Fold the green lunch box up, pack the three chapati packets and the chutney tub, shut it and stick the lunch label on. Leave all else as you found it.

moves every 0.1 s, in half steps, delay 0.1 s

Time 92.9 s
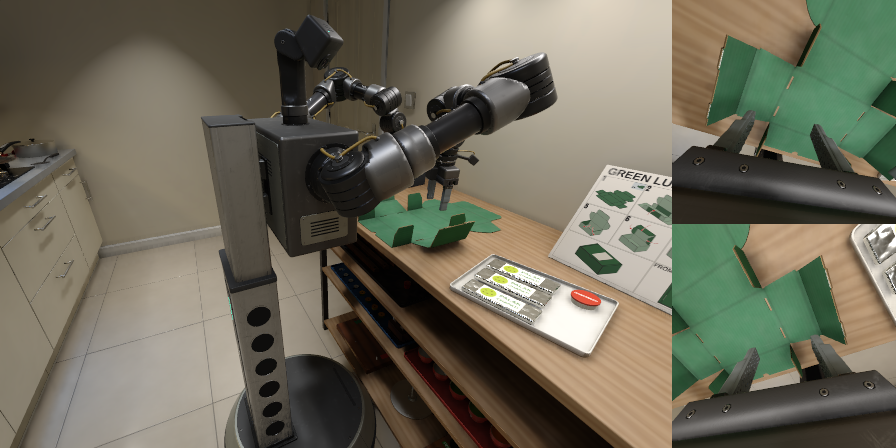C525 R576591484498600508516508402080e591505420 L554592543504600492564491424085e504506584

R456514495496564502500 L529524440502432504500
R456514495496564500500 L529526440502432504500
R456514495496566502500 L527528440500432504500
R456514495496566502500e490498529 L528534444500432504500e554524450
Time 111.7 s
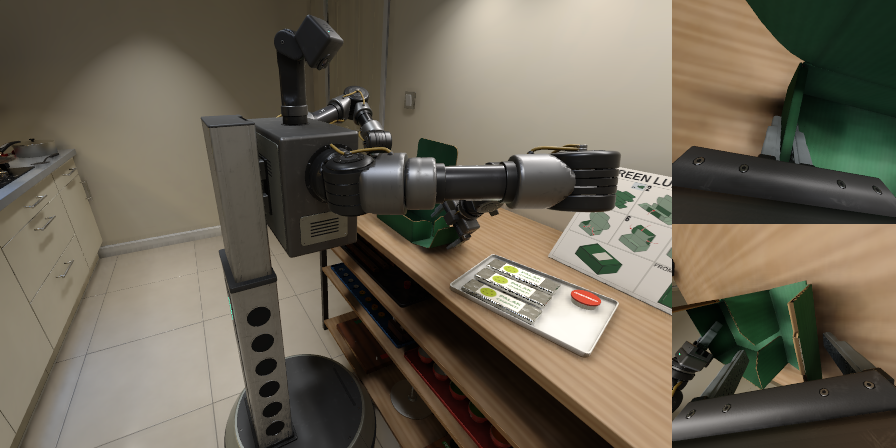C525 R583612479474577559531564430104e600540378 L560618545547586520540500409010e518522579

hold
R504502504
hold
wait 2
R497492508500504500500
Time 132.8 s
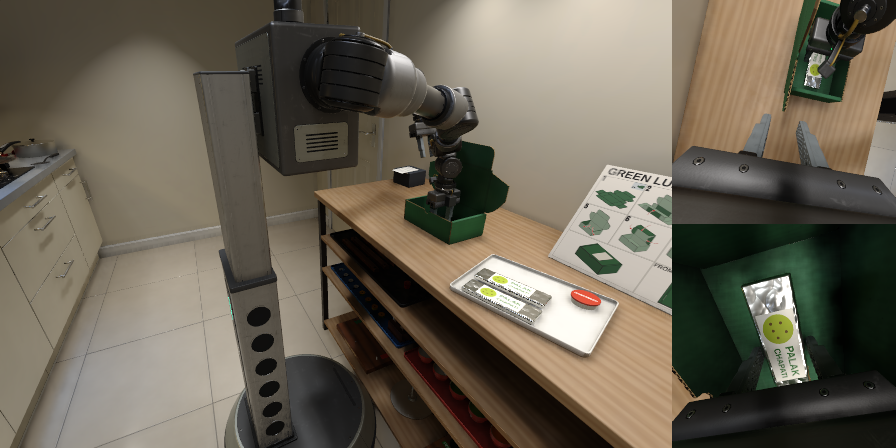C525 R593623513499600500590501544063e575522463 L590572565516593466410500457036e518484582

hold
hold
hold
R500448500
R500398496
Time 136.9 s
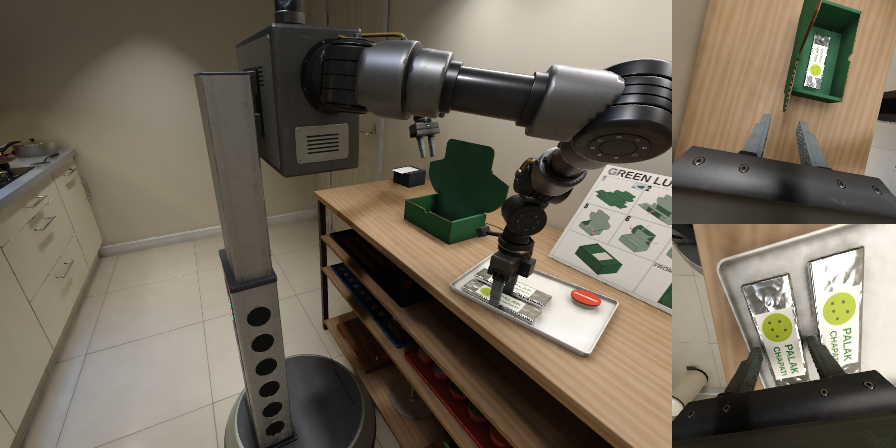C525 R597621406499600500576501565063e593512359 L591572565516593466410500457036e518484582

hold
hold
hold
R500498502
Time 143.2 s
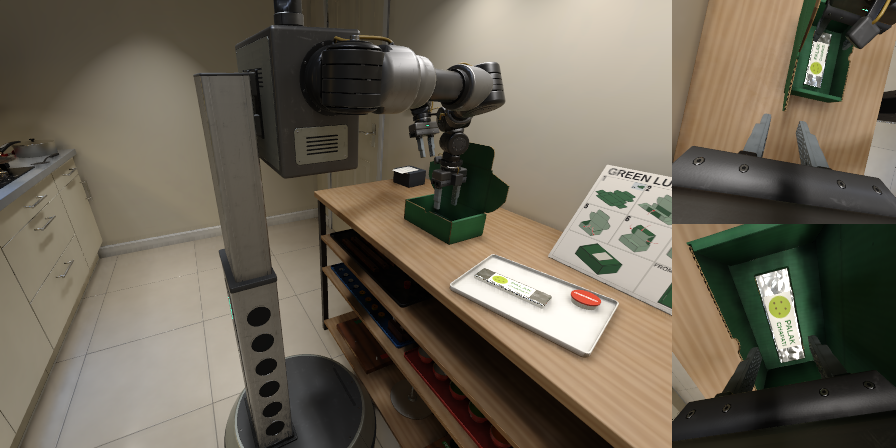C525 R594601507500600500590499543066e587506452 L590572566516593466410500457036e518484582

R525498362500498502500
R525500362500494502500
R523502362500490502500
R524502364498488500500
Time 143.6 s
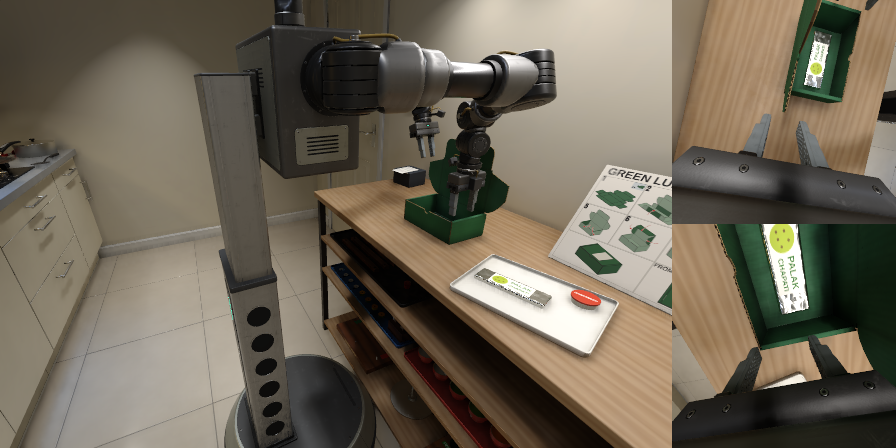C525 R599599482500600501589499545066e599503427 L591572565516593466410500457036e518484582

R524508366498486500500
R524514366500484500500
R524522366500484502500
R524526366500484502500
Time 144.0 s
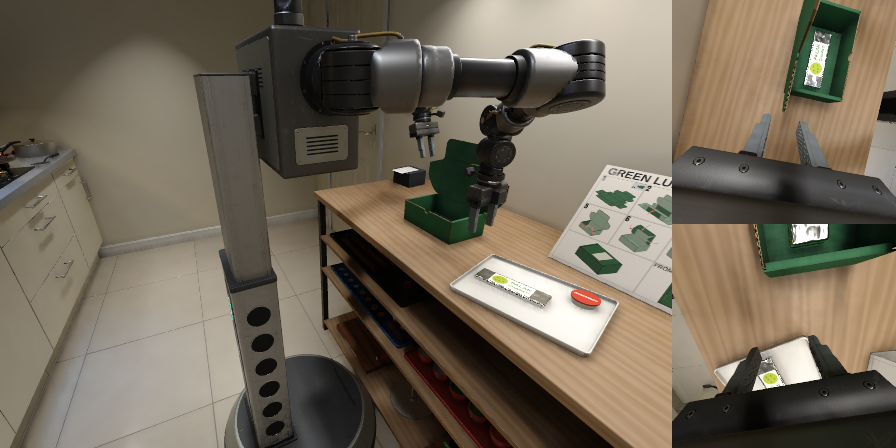C525 R604601452500600501584499554066e603502395 L591572565516593466410500457036e518484582

R524526368498486500500e487504389
R522526372498486500500e482500397
R520520394500488500500
R514516419500490500500
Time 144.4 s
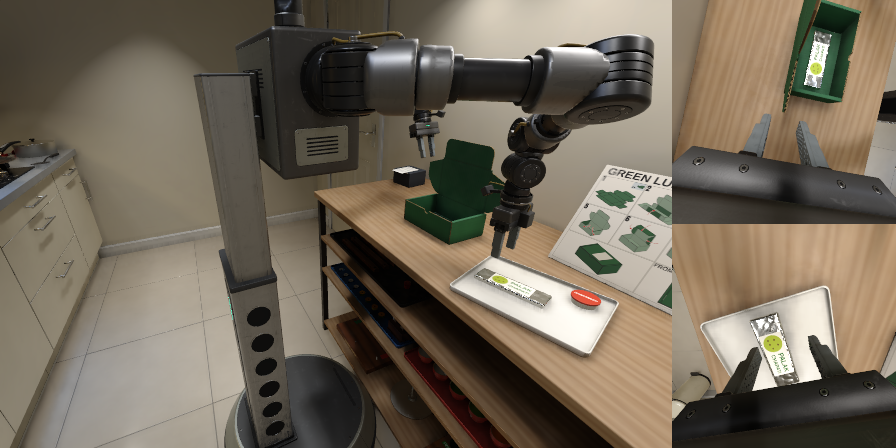C525 R608605430500600500579500561066e601503379 L591572565516593466410500457036e518484582

R507508455
R503502484
hold
hold
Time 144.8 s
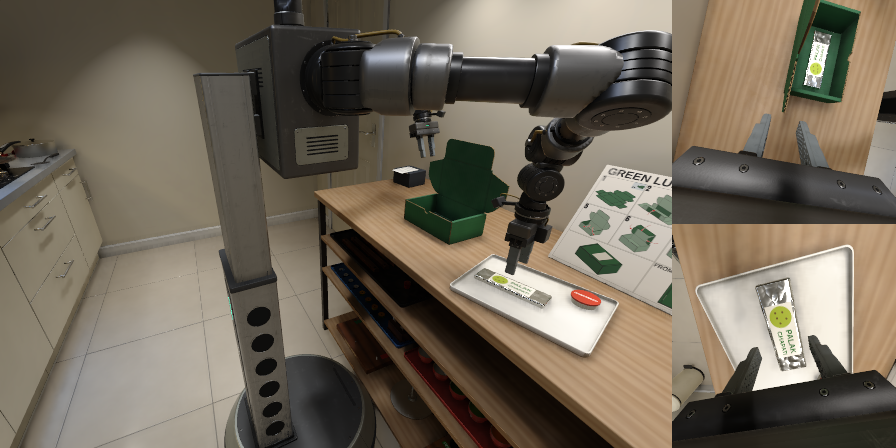C525 R610607418500600501576500565066e598503370 L591572565516593466410500457036e518484582

hold
R500538500
R498572498500498500500
R498580498
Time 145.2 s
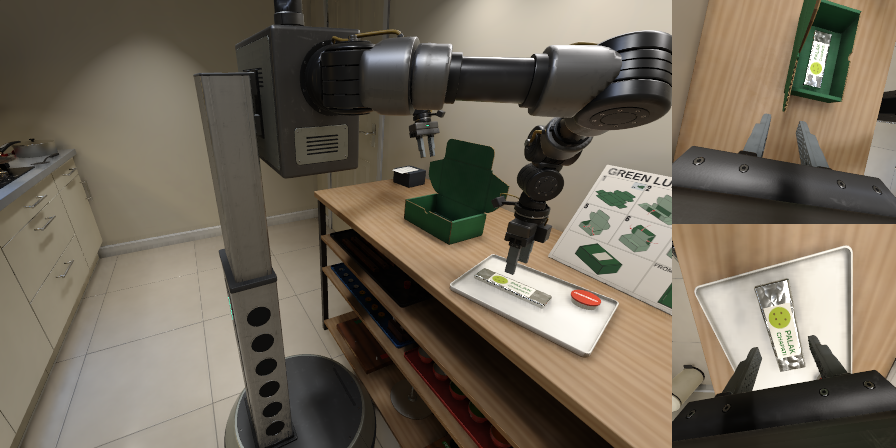C525 R610609419500600500576500565066e598504370 L590572565516593466410500457036e518484582

R500554502
R500526502500500498500
R498510500
hold
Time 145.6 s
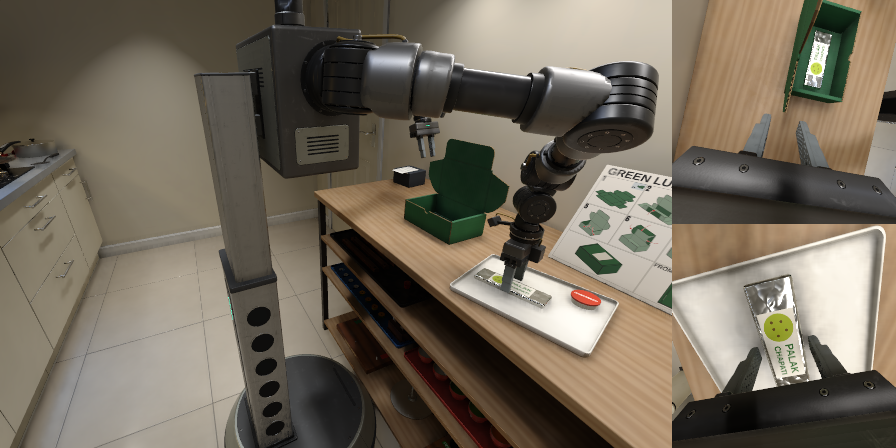C525 R610621419500600500575500566066e599512373 L591572565516593466410500457036e518484582

hold
hold
R500504500
R500510500500500500497
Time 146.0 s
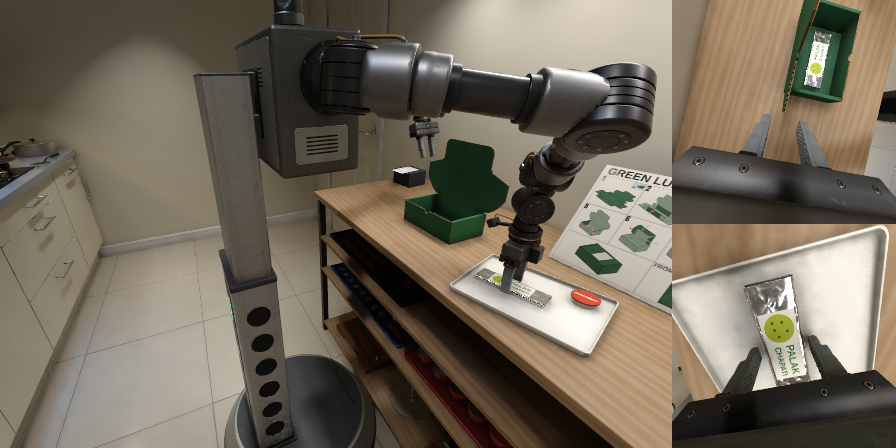C525 R610621419500600500575500566066e599512373 L591572565516593466410500457036e518484582

hold
hold
R498500500500500500497
hold
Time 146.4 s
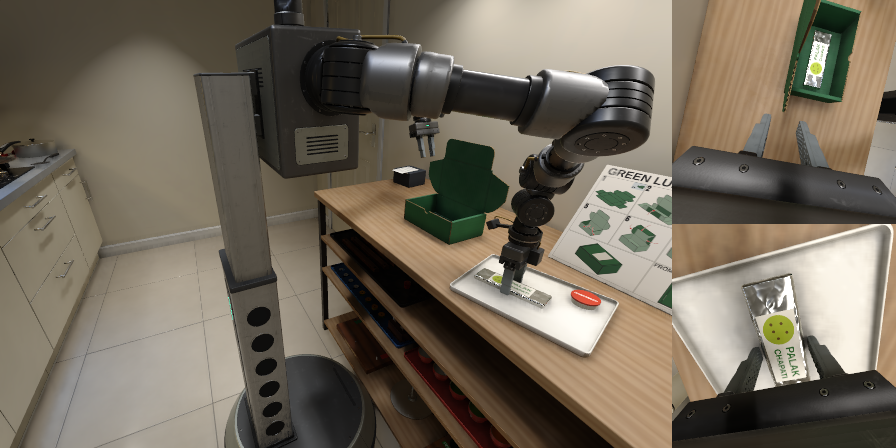C525 R610623419500600500575500566063e599513374 L591572565516593466410500457036e518484582

R500500500500500500497
hold
R500500500500500500497
hold
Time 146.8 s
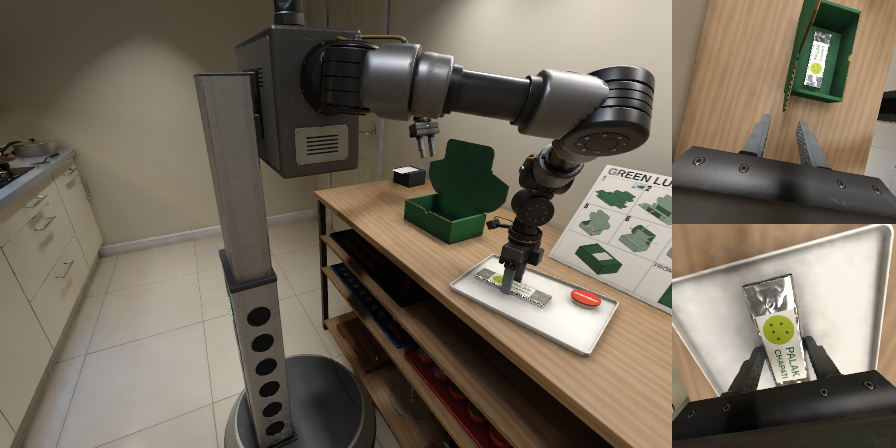C525 R610623419500600500576500566057e599513374 L591572565516593466410500457036e518484582

hold
R500498500
R500486498500500500497
R500466500500500500496
R500436500500500500508
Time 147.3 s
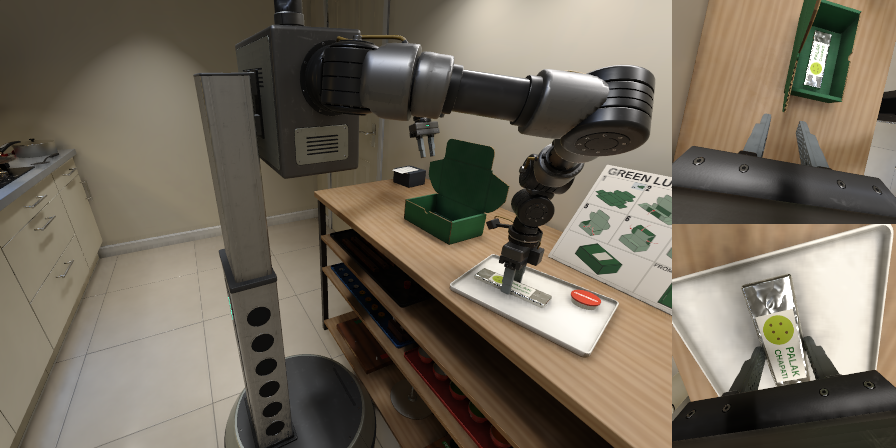C525 R610621419500600500576500566054e599511373 L591572565516593466410500457036e518484582

R498418500
R498436500
hold
hold
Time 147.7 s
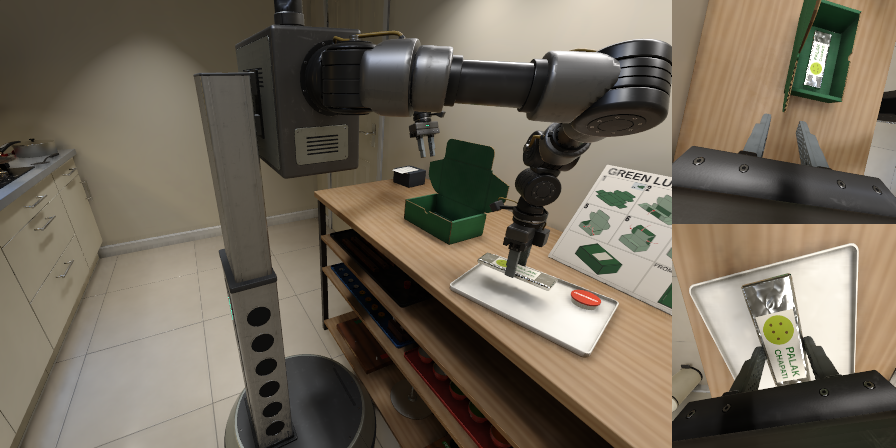C525 R610609419500600500575500566055e598505370 L591572565516593466410500457036e518484582

hold
hold
hold
hold
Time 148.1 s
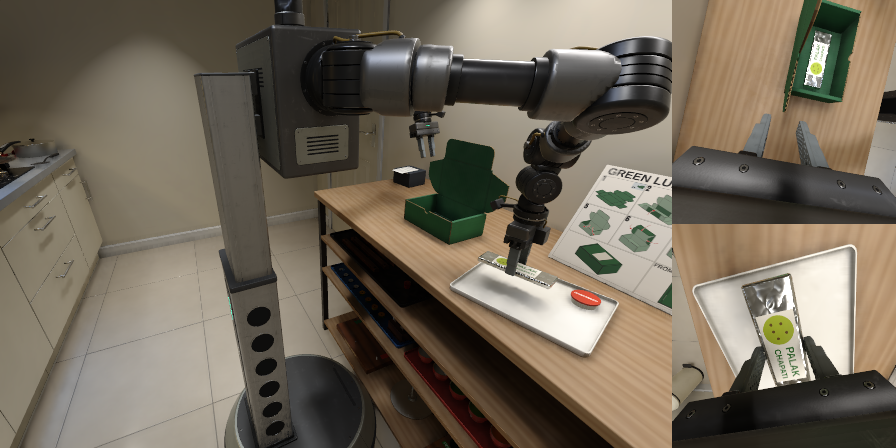C525 R610609419500600500576500566055e598505370 L591572565516593466410500457036e518484582

R500498500
R499496508500502500500
R492480547500506500500e513486541
R483462590500512500500
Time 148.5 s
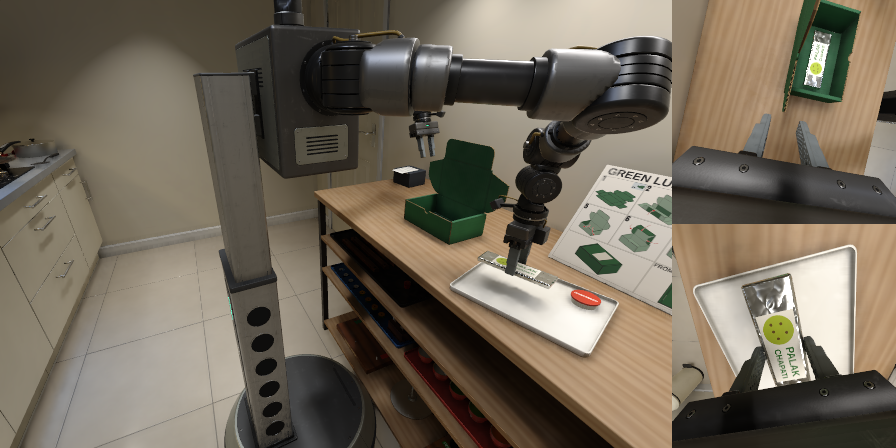C525 R610609419500600500576500565055e598505370 L591572565516593466410500457036e518484582

R477448618500514500500
R476446626500516500500
R476456626500514500500
R476468626500514500500
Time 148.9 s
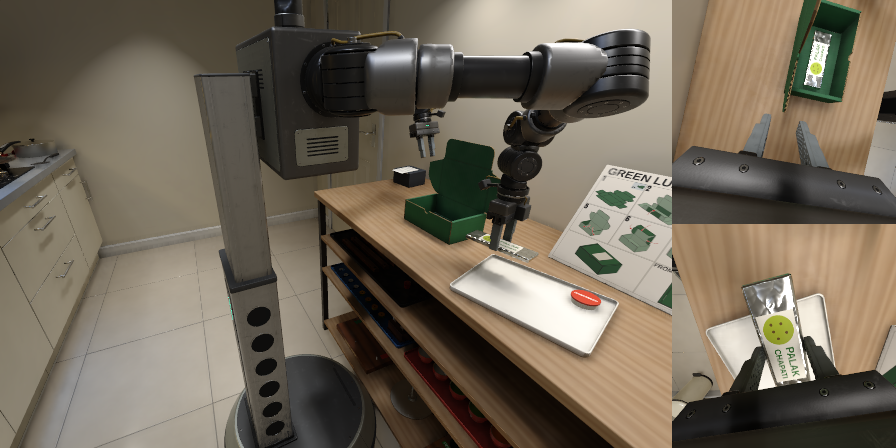C525 R606599442500600500582500557055e603500392 L591572566516593466410500457036e518484582

R476482628500514500500
R474494630500516500500
R474500634500516500500
R474502634502514500500e476506626
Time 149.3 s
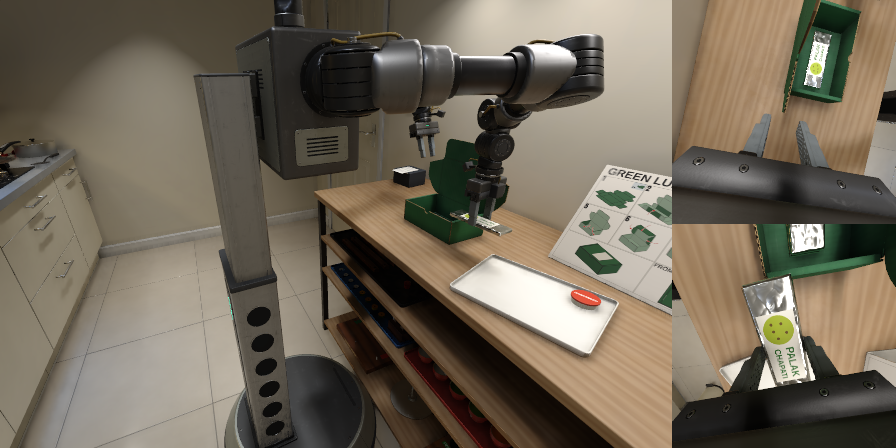C525 R602596464500600499587500550055e602500410 L591572565516593466410500457036e518484582

R474500632
R474500628
R474502630
R476508628500500498500
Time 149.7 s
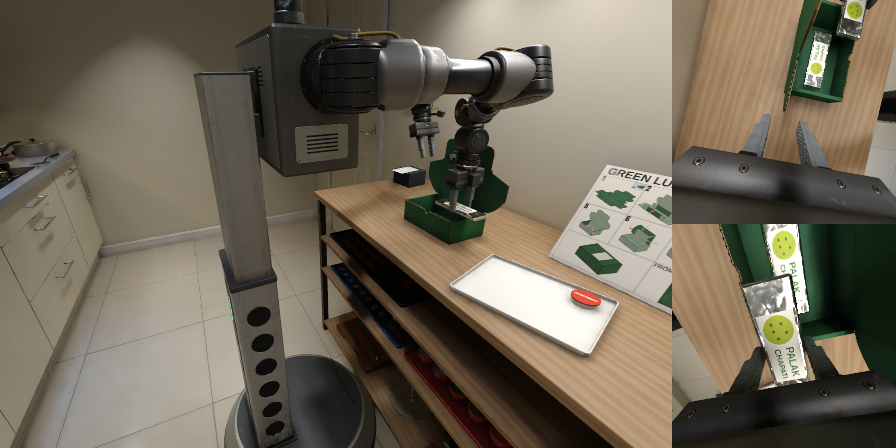C525 R596597493499600500590501544055e593502441 L591572565516593466410500457036e518484582

R480540608
R484572579
R493582541
R499574512
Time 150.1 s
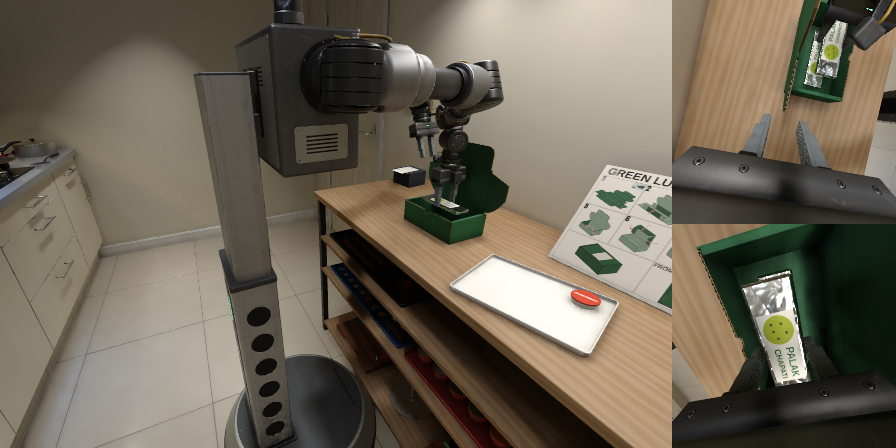C525 R593604511500600499590501544055e583508457 L590572566516593466410500457036e518484582

R504556498
R502538496
R500522498
R500512498500500500513
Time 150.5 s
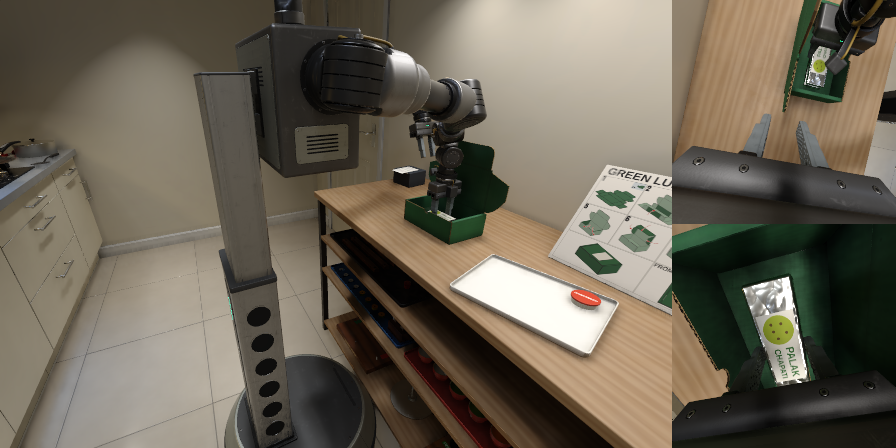C525 R593616513500600500590500544055e578518461 L591572565516593466410500457036e518484582

hold
hold
hold
R500500500
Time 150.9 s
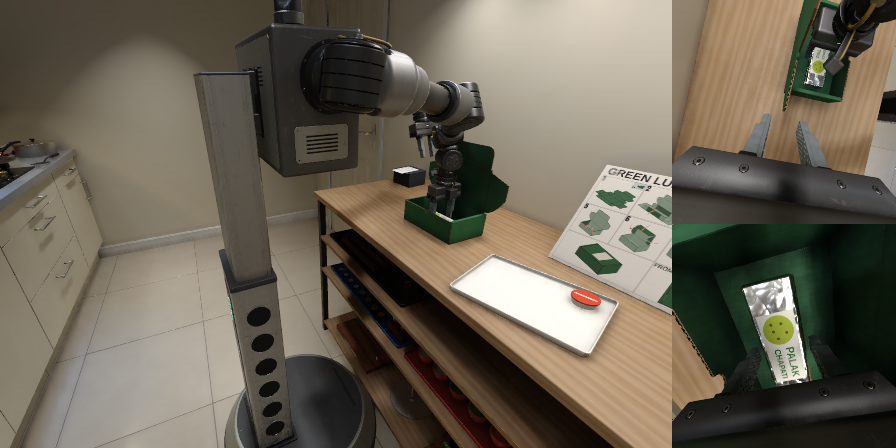C525 R593617513500600500590500544068e578518461 L591572565516593466410500457036e518484582

hold
hold
hold
hold
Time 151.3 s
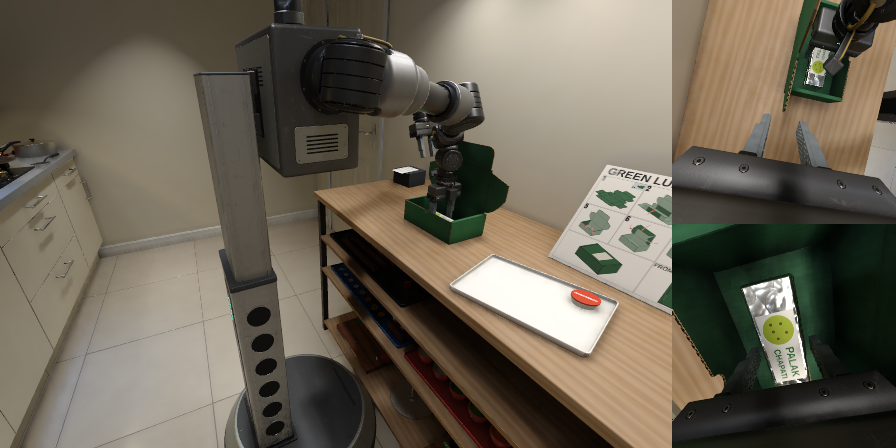C525 R593617513500600500590500544068e578518461 L591572565516593466410500457036e518484582

hold
hold
R502444496
R507396485
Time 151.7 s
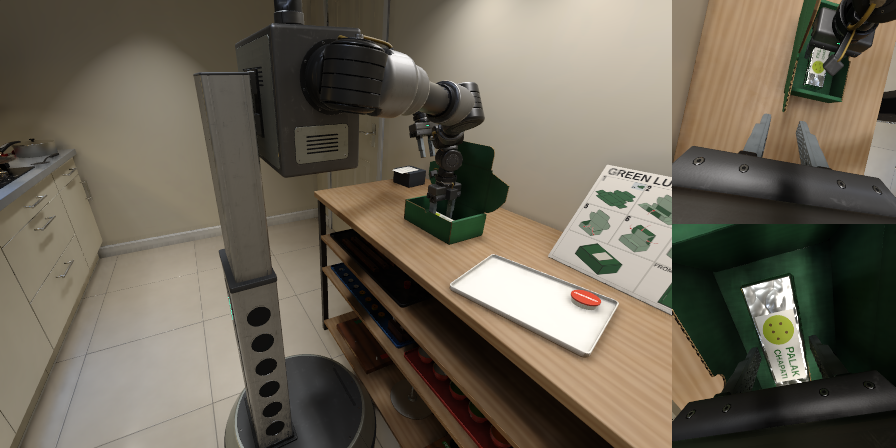C525 R593617513500600500590500544068e578518461 L591572565516593466410500457036e518484582

R528394448
R545434406
R561470377
R566488368
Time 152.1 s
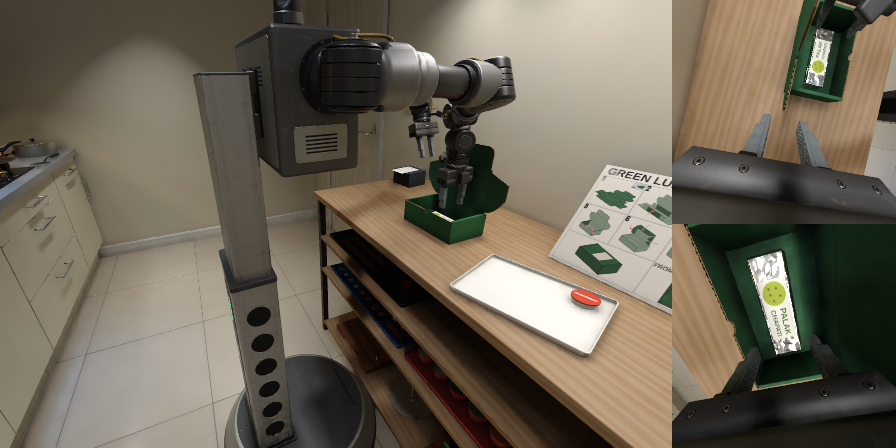C525 R598600501501600500590499544068e588505449 L590572566516593466410500457036e518484582

R566498366
R564500369500502500500
R562502369500508500500
R562506367500514500500
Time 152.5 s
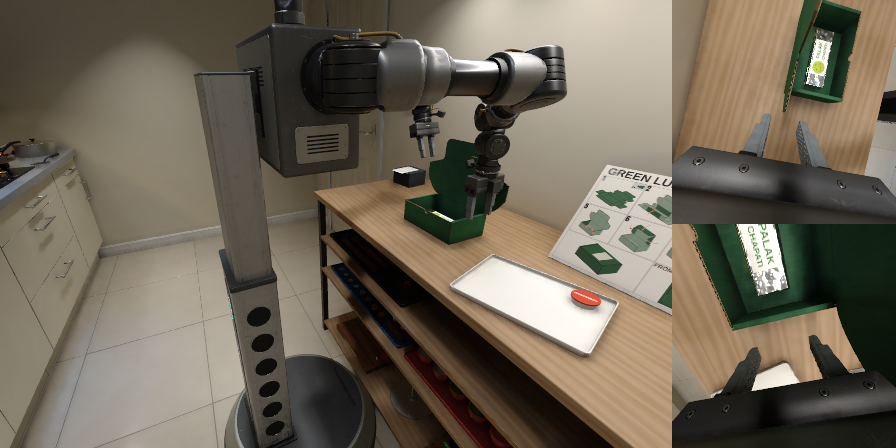C525 R611599476500600500590499543068e599502425 L591572565516593466410500457036e518484582

R564510367498518500500
R564516369498518500500
R564518371500518500500
R564518369500520500500
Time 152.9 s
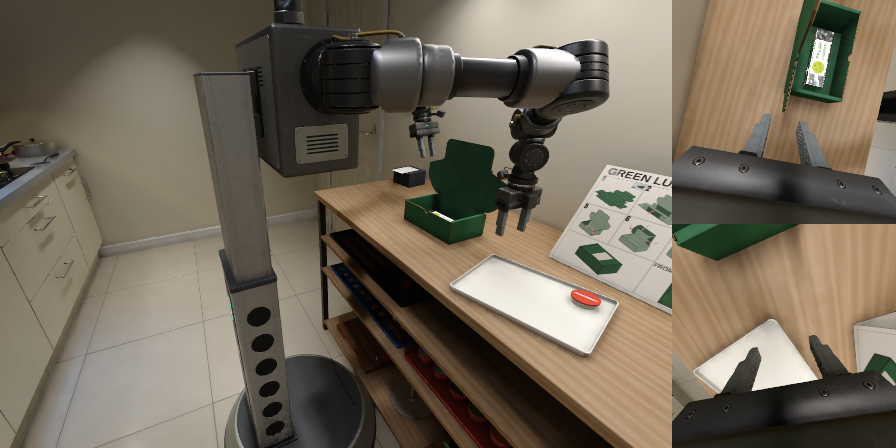C525 R624602450500600500594500533068e603502403 L591572565516593466410500457036e518484582

R564516369500520500500
R564516369500518500500
R562516371500518500500
R562516373500518500500
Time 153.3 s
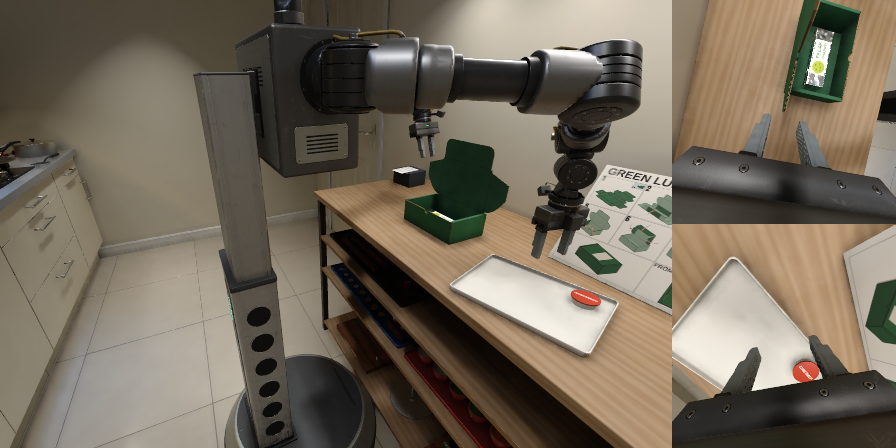C525 R636605424500600500598500521068e602504386 L591572565516593466410500457036e518484582

R552514394500516500500
R538510421500512500500
R521504458
hold
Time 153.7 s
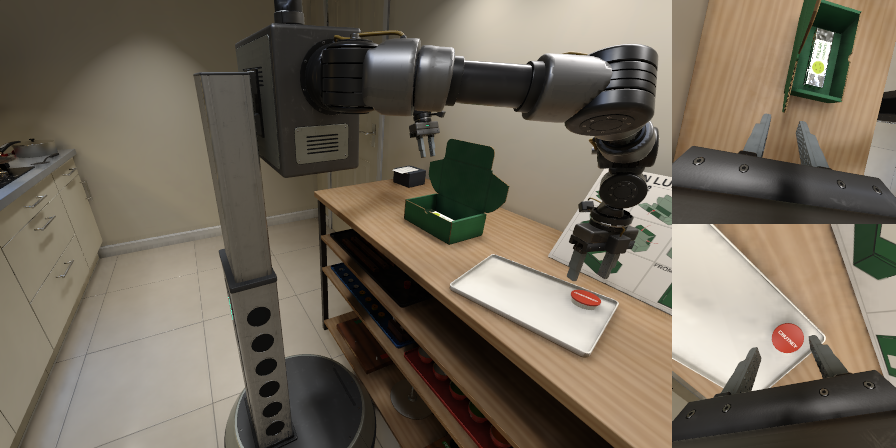C525 R645607405499600500599500511068e600506377 L591572565516593466410500457036e518484582

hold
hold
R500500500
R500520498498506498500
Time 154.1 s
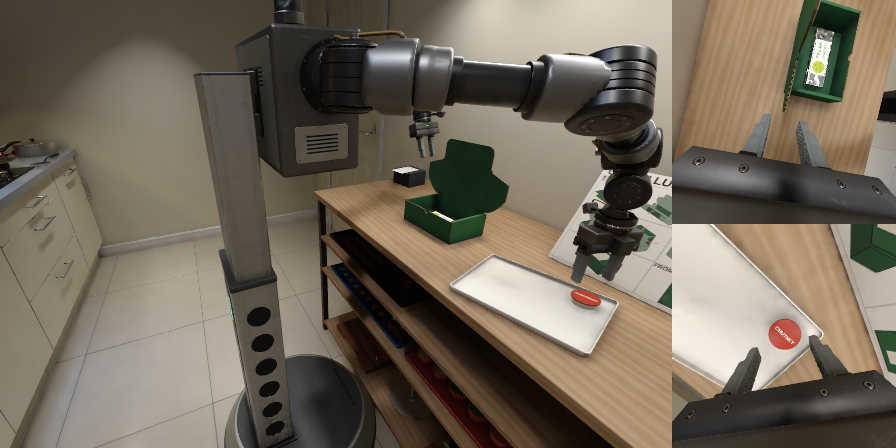C525 R646607404500600500599500511068e600506377 L591572565516593466410500457036e518484582

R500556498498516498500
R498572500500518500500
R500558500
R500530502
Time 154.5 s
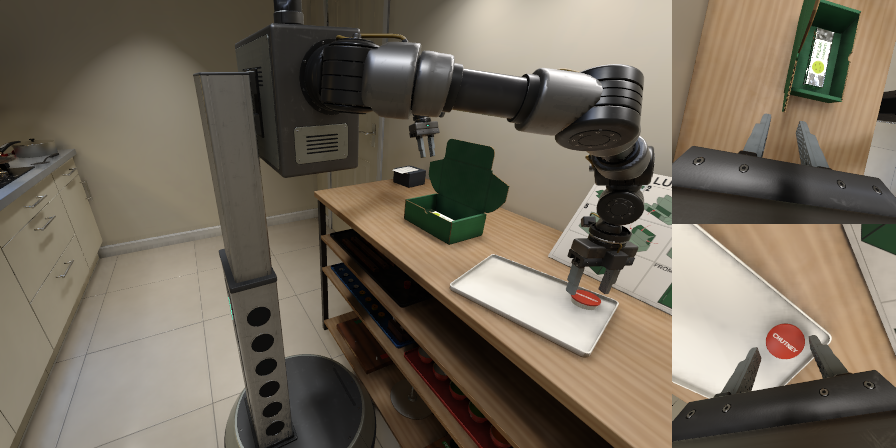C525 R646617404500600500600500502068e600512380 L591572565516593466410500457036e518484582

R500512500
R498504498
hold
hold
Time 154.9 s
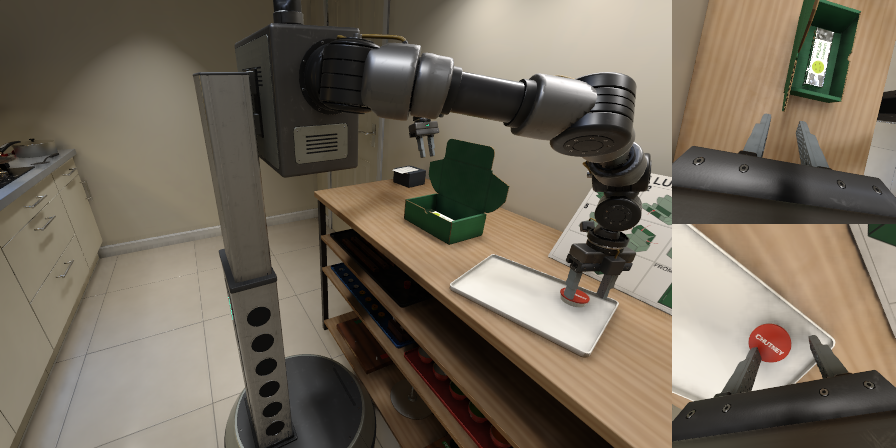C525 R646619404500600500600500501067e600515381 L590572565516593466410500457036e518484582

R500490498
R498478500
R483474509500500498500
R467484517
